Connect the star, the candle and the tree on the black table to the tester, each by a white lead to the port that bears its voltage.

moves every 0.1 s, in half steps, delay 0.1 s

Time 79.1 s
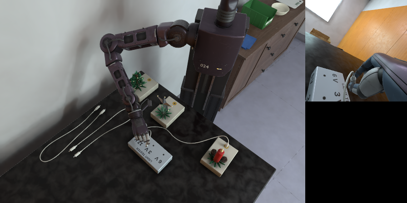C555 R498741360527588462517456412002t513531603i513554605m505537556r491535550l482534545e458683452

R502496500515524473500
R504498502515524473500
R504496504514524475500
R504496504514524475500
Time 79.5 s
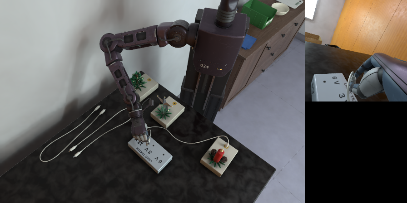C555 R499740361539585465491466406002t513531603i513554605m505537556r491535550l482534545e458683452

R504496504516524475500
R505498507517524473500
R507498507517524473500
R507502509516524475500
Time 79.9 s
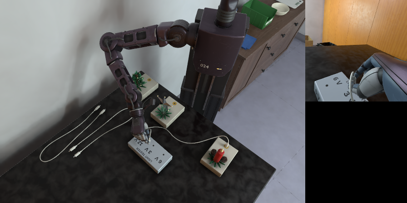C555 R500740362547582467473478406002t513531603i513554605m505537556r491535550l482534545e458682453

R507502509516522477500
R507506509516518479500
R505512507514514483500
R506520505509512487500
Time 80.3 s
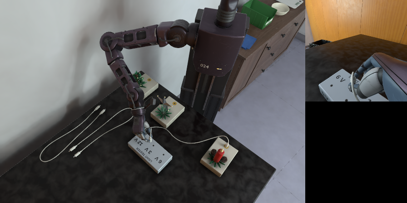C555 R501740364555577469457494410002t513531603i513554605m505537556r491535550l482534545e458682453

R504522504507508493500
hold
R502504500
R504500500500500500500
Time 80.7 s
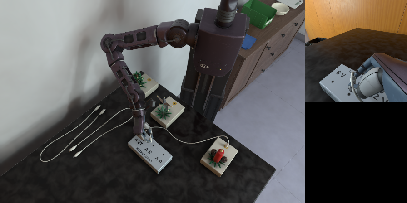C555 R501744365557576469453500412002t513531603i513554605m505537556r491535550l482534545e458684453

hold
hold
Rt500501500i500497499
Rt501503500i501495499
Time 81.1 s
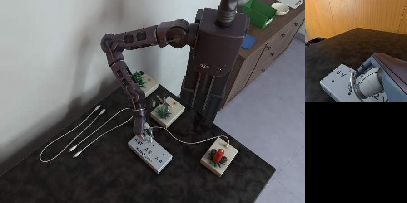C555 R501744365558576469453500412002t513531603i513553605m505537556r491535550l482534545e458684453

Ri501494499m500500499r500500499l501500499
Rt501504499
Rt500505499r500501499
R502500498i500494499m500500499r500501499l500501499
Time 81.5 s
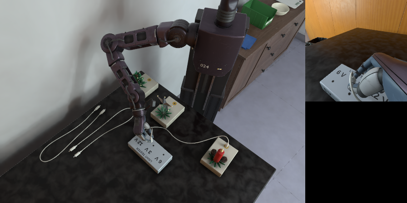C555 R501744365558576469453500412002t513531604i513552605m505537555r491535549l482534545e458684453

hold
R504506496504500500500t501506498i501493498
R511518493510500501500
R515526491514500503500
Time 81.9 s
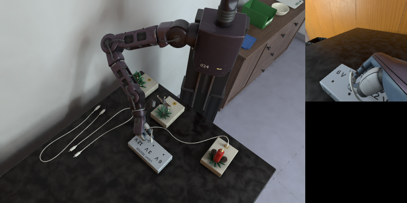C555 R502745364557577471453502412001t513531604i513552605m505537554r491536549l482535544e459685452

R517532492514500503500
R511528495512500503500
R506518499
R502510500
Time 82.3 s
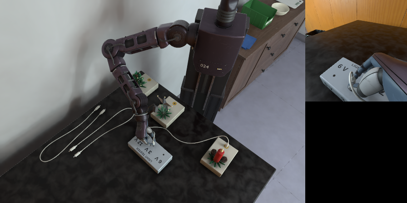C555 R504751363556579477453508412001t513531604i513552605m505537554r491536549l482535544e460689448

R502508500
R502506500
hold
Rt500507498i501492498r500500499
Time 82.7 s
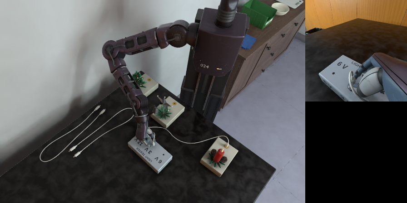C555 R504752364556579477453508412001t514531604i513552605m505537554r491536549l482535544e460690448

Rt500509497i501491497m500501499
Rt500511497i501489497l500500499
Rt500514495i502486495
R504504498t501515494i503484494m500500499r500501499
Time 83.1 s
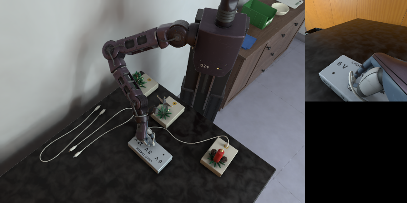C555 R504752363556579477453508412001t513532604i513552605m505538553r492536548l482535543e460690448

R504506498t501516494i503483494
R504508500
R502510502
R502512502
